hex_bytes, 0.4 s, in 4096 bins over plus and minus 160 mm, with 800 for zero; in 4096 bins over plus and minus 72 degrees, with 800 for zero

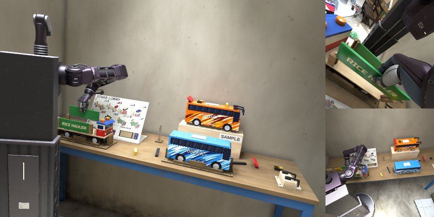R -484 396 1554, -6 100 1, -31 -1 -95, 2, tips 13 30 105, 20 44 106, 5 44 106, -8 36 47, -18 35 43. Base. Camera 1358, 2 20 98, 99 -11 0

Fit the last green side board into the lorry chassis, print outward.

7ED80581D7FC8257FBFFF800800800800800800800800800800800800800800800800800800
